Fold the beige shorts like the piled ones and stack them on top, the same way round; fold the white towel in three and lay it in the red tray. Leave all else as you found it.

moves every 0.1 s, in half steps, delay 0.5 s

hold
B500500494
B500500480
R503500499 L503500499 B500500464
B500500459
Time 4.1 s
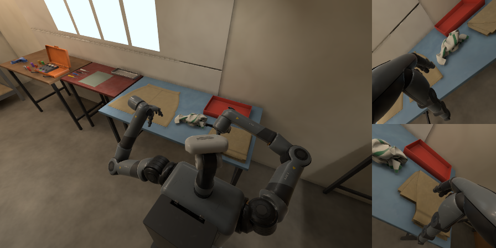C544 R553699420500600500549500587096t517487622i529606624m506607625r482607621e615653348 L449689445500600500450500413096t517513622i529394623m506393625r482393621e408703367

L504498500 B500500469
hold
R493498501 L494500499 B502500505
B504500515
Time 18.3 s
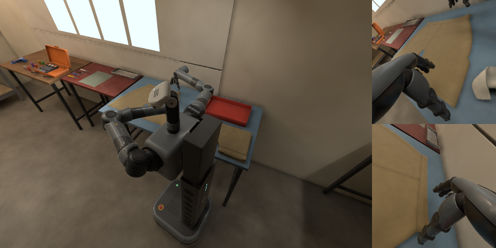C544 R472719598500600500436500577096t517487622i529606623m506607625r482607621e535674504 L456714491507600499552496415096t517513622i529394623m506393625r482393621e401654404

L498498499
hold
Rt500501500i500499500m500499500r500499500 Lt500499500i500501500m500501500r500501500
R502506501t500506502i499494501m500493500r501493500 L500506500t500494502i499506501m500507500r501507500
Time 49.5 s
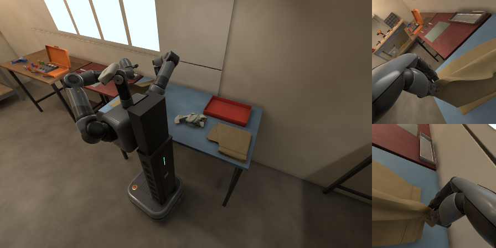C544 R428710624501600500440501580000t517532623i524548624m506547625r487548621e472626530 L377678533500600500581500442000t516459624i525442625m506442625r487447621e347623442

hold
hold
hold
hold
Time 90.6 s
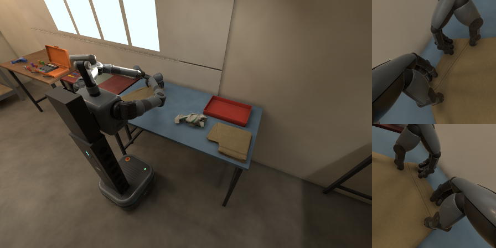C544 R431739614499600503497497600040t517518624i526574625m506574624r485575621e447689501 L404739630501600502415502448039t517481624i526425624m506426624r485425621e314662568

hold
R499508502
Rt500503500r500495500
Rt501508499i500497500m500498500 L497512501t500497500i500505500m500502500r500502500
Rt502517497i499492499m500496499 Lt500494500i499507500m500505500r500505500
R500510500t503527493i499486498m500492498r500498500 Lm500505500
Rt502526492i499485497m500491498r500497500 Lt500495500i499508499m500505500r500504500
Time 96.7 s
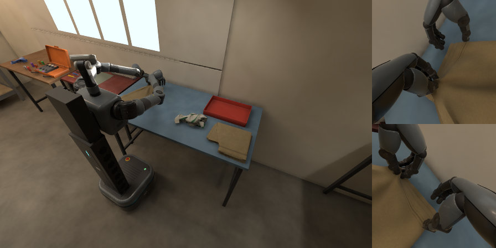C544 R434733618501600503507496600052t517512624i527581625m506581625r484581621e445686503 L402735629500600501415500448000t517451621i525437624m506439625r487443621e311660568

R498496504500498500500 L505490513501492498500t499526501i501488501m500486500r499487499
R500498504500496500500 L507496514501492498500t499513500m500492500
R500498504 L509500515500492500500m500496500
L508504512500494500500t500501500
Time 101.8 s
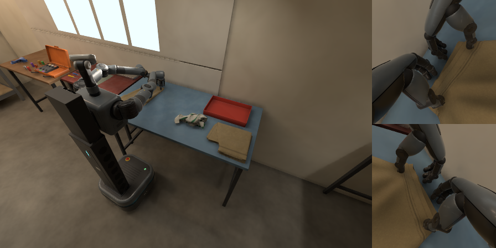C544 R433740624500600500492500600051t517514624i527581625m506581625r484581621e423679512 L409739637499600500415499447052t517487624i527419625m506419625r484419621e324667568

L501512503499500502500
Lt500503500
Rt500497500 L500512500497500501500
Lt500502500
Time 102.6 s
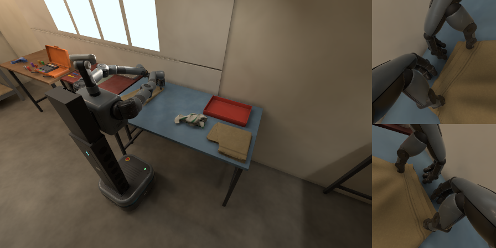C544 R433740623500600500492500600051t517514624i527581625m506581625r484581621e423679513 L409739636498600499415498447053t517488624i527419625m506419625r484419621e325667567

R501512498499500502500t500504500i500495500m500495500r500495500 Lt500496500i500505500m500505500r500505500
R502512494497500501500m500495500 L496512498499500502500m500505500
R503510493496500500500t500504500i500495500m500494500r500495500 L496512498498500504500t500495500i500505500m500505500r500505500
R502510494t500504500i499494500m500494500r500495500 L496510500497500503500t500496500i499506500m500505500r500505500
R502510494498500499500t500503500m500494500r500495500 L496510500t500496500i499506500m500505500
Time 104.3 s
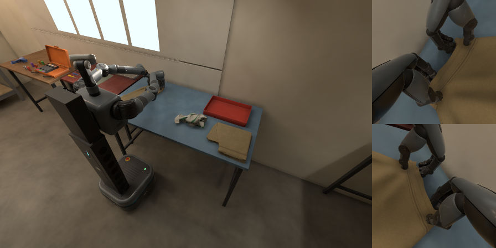C544 R434740620501600495492505600018t516527623i525563625m506561624r486565621e432682510 L406739635493600497415493448022t516476623i525437625m506437625r486434621e324666568

Rt500507500m500492499r500495500 L491510501497500503500t500494500m500507499r500504500
R506510496t500507500m500496499r500495500 L490510502t500493500m500502499r500504500
Rt500506499i499494499m500496498r501494500 Lt500492499r500504500
Rt502517494i499486496m500491496r501492500 Lt500492499r500505500
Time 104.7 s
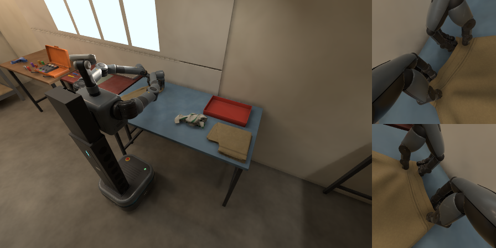C544 R433740619500600494492506599011t517530624i525559626m506556626r486560621e434683509 L406739634493600497415492448015t517472624i525440626m506442625r486439621e323666568

R505512498t503528489i498480493m500487494 L495512502t500494498i500504499m500504498r501506500
Rt504531485i498478490m500486493 Lt501484495i499510497m500508497
R508510497 Lt503474489i499516494m500511495
Rt504530486 Lt504471487i499517493m500512495r500502500
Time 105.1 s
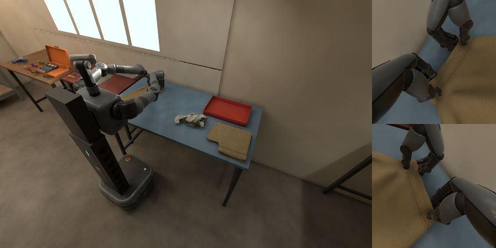C544 R433739618500600493491507599006t517534625i525559626m506554627r487555621e435683509 L405739633493600496415491448010t517468625i525439625m506444626r487443621e322665568

L495510502t503475488
Ri498479491
L495510502i499516494
Lt503475488r500501500
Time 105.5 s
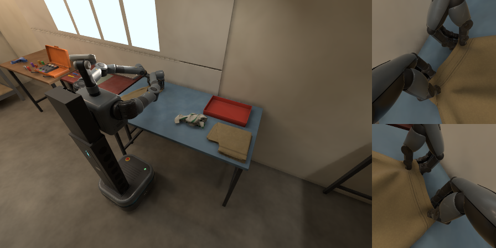C544 R433740618500600493491507599000t517537624i524555626m506552626r487548621e435683509 L405739633493600496415491448001t517461623i524442625m506445625r487449621e322666568

hold
Rt504530486 Li499516493m500511495r500502500
R508506497 L495504502500500500500
R507498494498502499500 L494496499
R503484493 L493484497503498499500t503474488m500511494
R500472489500502500500 L492472492503498497500
R497466486 L491464490
R494466484 L490464487501500498500i499516493
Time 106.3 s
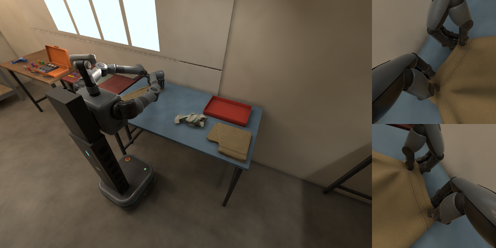C544 R433739618500600493491507599000t517537624i524556626m506552626r487548621e435684508 L405739633493600496415491448000t517459622i524444624m506446625r487451621e322666568

R491468485 L489466484
R489470484500500500500 L488470482
R488472482 L488470482
R490472478 L489470480e478474495
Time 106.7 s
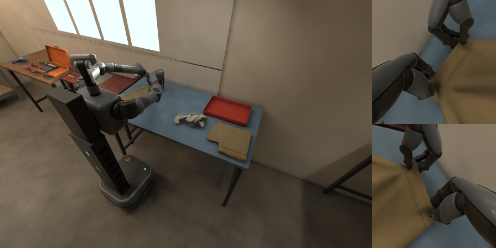C544 R433735616500600493493507600000t517537624i524555626m506552626r487548621e439684507 L404735632494600497415494447000t517459622i524444624m506447625r487452621e318663568

R490472478 L490472478
R490472478 L492472479
R492476483 L492476483
R494482489 L492482488
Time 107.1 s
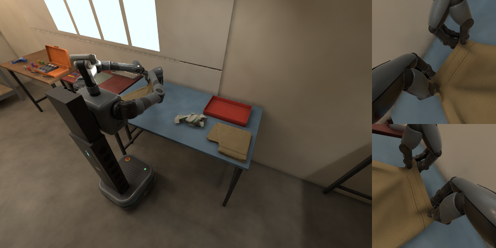C544 R431728613500600494493506600000t517537624i524555626m506552626r487548621e445683504 L401728629495600497415494447000t517459622i524444624m506447625r487452621e312658568

R497490492 L496492494
L499498497
L501500498
hold
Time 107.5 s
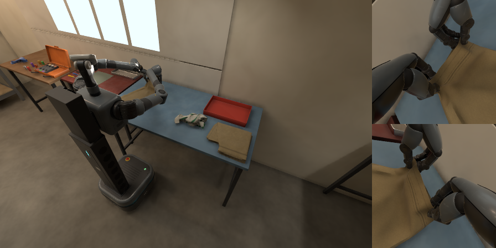C544 R429722609500600494493506600000t517537624i524555626m506552626r487548621e450683501 L399722624495600497415494447000t517459622i524444624m506447625r487452621e307653566

hold
R497488492503500499500 L496488494
R492476483 L493476486503500499500
R487462475504500500500e524490484 L486462477503502497500
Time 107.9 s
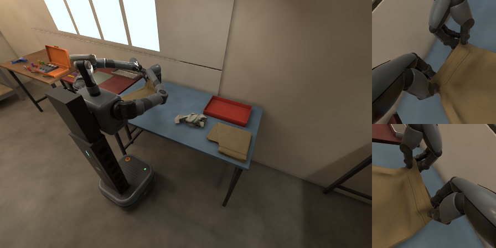C544 R428720607500600494493506600000t517537624i524555626m506552626r487548621e452683500 L399720623495600497415494447000t517459622i524444624m506447625r487452621e305652566

R481452468 L483454469502502494500
R481450463504502500500 L482450466502500494500
R481452463506502501500 L480452465502500496500
R479454463506500502500 L478452464502500496500
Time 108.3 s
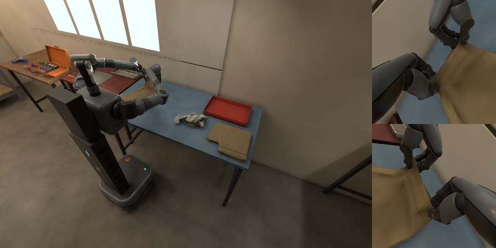C544 R428719607501600495493505600000t517537624i524555626m506552626r487548621e452683499 L398718622495600497415494447000t517459622i524444624m506447625r487452621e305651566

R480454461506500502500 L479454463502500494500e458476477
R479456458504502500500 L476456459502502494500
R478458460504502500500 L476458459502502494500
R482468466504502500500 L482468466502500496500
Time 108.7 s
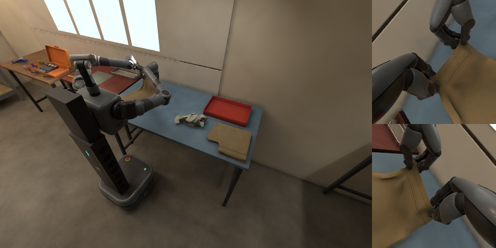C544 R424709600501600499494501600000t517537624i524555626m506552626r487548621e458681496 L395709616499600500415499447000t517459622i524444624m506447625r487452621e296647563

R487478475 L486480477501500498500
R492490488 L492492488
R499498497 L499498497500500500500
hold
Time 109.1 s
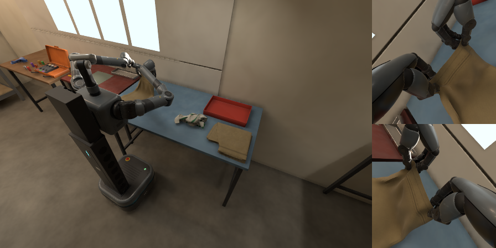C544 R419699591500600503494497600000t517537624i524555626m506552626r487548621e463680491 L390699607503600502415503448000t517459622i524444624m506447625r487452621e287642558

hold
R498498499 L498498499
R498498499 B495500499
B484500499
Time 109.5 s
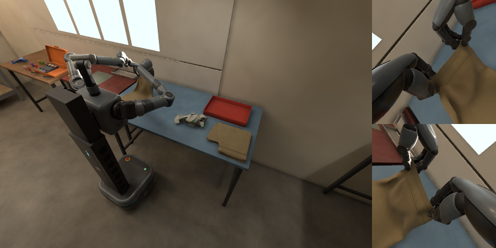C544 R416695587500600505495495600000t517537624i524555626m506552626r487548621e464680489 L387695603504600503415505448000t517459622i524444624m506447625r487452621e281641554

B470500499
B457500500
B448500500
B443500499
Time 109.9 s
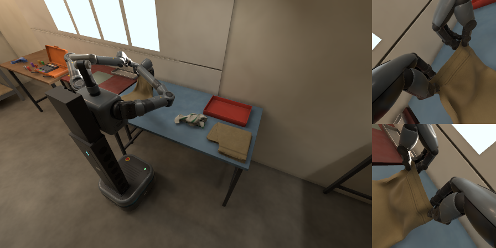C544 R416695587500600505495495600000t517537624i524555626m506552626r487548621e464680489 L387695603504600503415505448000t517459622i524444624m506447625r487452621e281641554

R500500500502500501500 B441500499
R502502501 B444500499
B451500499
B461500499
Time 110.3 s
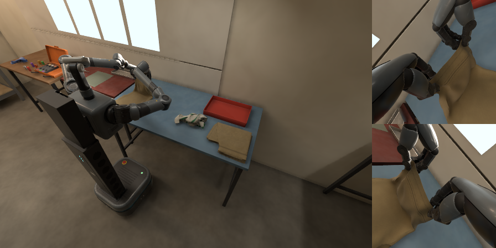C544 R410695574500600505495495600000t517537624i524555626m506552626r487548621e459680479 L381695590504600503414505448000t517459622i524444624m506447625r487452621e275641544

B473500500
B487500500
hold
hold
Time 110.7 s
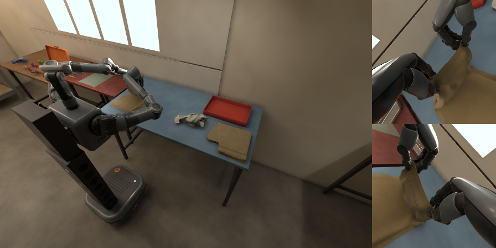C544 R397695552500600506496494600000t517537624i524555626m506552626r487548621e446680456 L368694568504600503414505449000t517459622i524444624m506447625r487452621e263641522

hold
hold
hold
hold
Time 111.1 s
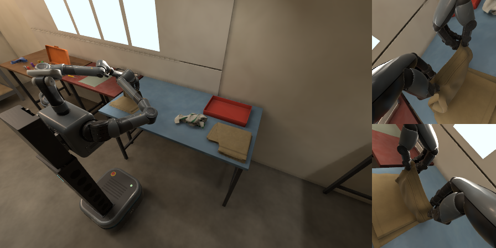C544 R392694543500600506496494600000t517537624i524555626m506552626r487548621e440680445 L363694559505600503414506449000t517459622i524444624m506447625r487452621e257641511

hold
hold
hold
hold
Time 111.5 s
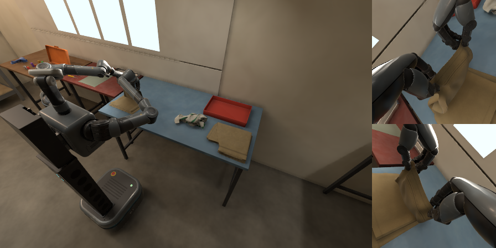C544 R393695543500600506496494600000t517537624i524555626m506552626r487548621e441680445 L364695559504600503414505449000t517459622i524444624m506447625r487452621e257641512

R497504492502500501500 L497504492501500498500
R492512483504502500500 L491512485502498496500
R489518476507502499500 L486520477505496493500
R485524470509502499500 L483524469506496492500
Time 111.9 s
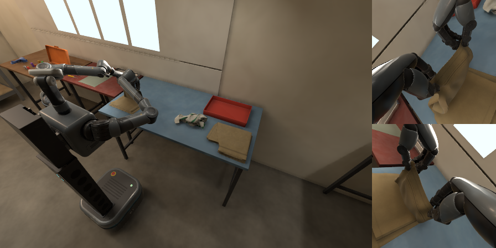C544 R393695544500600506496494600000t517537624i524555626m506552626r487548621e440680445 L364695560504600503414505449000t517459622i524444624m506447625r487452621e257641512

R483526469511502500500 L484528467506498492500
R485528470511504500500 L483530469506498492500
R487532470510504502500 L485532470504496491500
R486532472510502502500 L485532470504496491500
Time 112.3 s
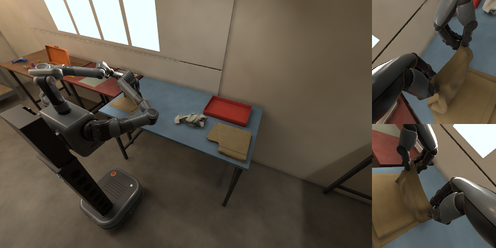C544 R392697541500600508496492600000t517537624i524555626m506552626r487548621e441681444 L363697558506600504415508448000t517459622i524444624m506447625r487452621e256641511

R486532472509502499500 L484532471506498492500
R486534472509502499500 L484534471506498492500
R485534474511502500500 L485536474504496491500
R487534475509502499500 L487536475504496491500
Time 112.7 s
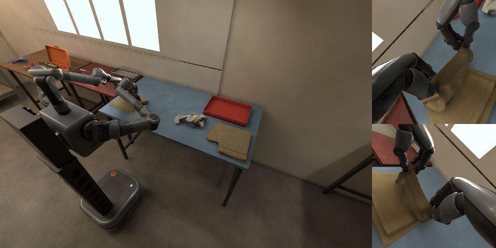C544 R388703535500599516499484599000t517537624i524555626m506552626r487548621e444688438 L359703551513599509417515446000t517459622i524444624m506447625r487452621e248644507

R489534476509504499500 L489536476506498492500
R489538476508504501500 L488536477506498492500
R489538476508502501500 L488536477505498493500
R489538476509502499500 L488538477505498493500
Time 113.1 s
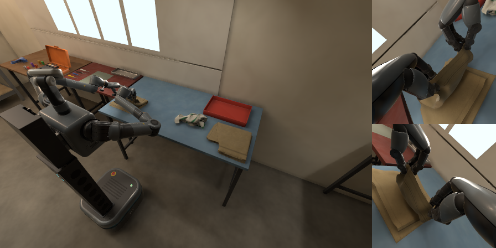C544 R385710529500597524500476597000t517538623i524555626m506552626r487548621e445695432 L356710545519597513420523445000t517459622i524444624m506447625r487452621e243648503

R488538477509502499500e497524472 L489538480506498492500
R489540480509502499500e496522474 L489540480505498493500m500512494
R491540481509502499500 L489540480505498493500
R491538481506502501500 L490538483505498493500
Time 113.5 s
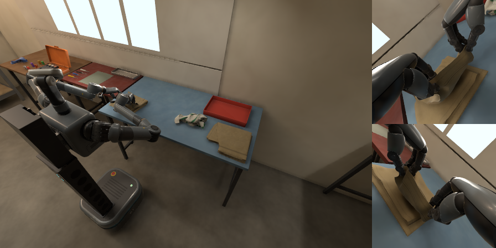C544 R382718524501595530503470595000t517538623i524555626m506552626r487548621e445702426 L354718539525595518423530444000t517459622i524444624m506446625r487452621e239651501

R494532484506502501500 L493532486502500494500
R495524491504502500500 L495522491502500496500
R498514495 L498512495
R499504497
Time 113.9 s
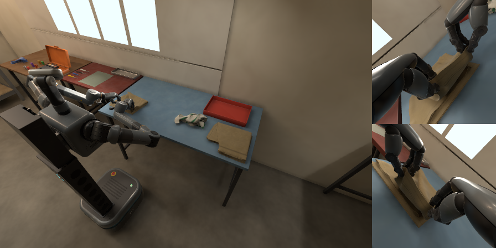C544 R380727519502593537504463593000t517538623i524555626m506552626r487547621e444707419 L351727535529593522426536444000t517459622i524444624m506446625r487452621e237656500

hold
hold
hold
hold
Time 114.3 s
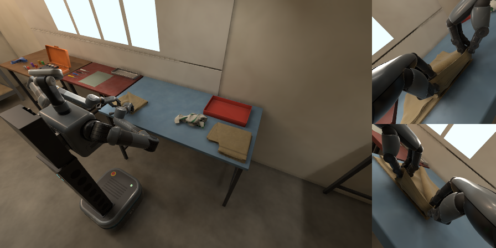C544 R379733517503591540505459591000t516538623i524555626m506553626r487547621e442713414 L350733532532591525427541444000t517459622i524444624m506446625r487452621e237660500

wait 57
Lt504475488m500511494
Lt502487494i500506497m500502497r499492501
Lt500512501i501488501m500489500r498477501
Lt500529502i502475501m500473500r497467501
Lt500533502i502475501m500473500r498476500
Lt500523500m500482499r499489498
Lt500509499m500493499r499495498
hold
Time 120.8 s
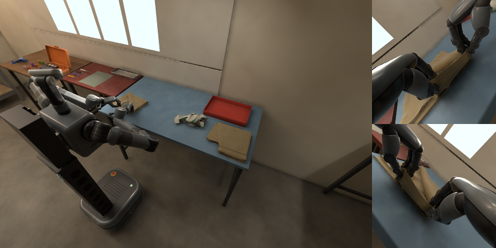C544 R379733516503591540505460591000t516538623i524555626m506553626r487547621e442713414 L350733532532592525427540444000t517459622i524444624m506446625r487450622e237660500

hold
hold
hold
hold
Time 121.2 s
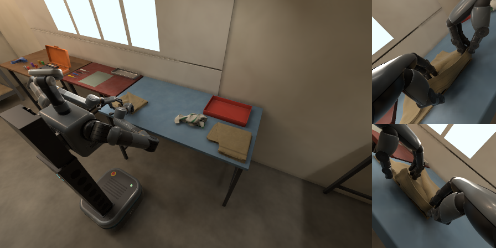C544 R379733516503591540505460591000t516538623i524555626m506553626r487547621e442713414 L350733532532592525427540444052t517488624i527419625m506420625r485421622e237660500

L498500499
L494500493498500504500
L490500487495500507500
L489498484491500511500
L487494484489500515500
L490494489489500515500
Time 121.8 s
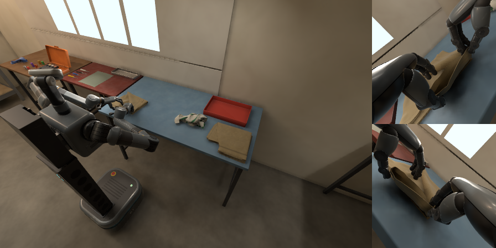C544 R379733516503591540505460591000t516538623i524555626m506553626r487547621e442713414 L350733532532592525427540444056t517490623i527417625m506418624r484417621e237660500

L496492494493502512500e508482501
L499492497493502510500e513474506
L500490500494502508500e515466506
L502484505494504508500e515460504
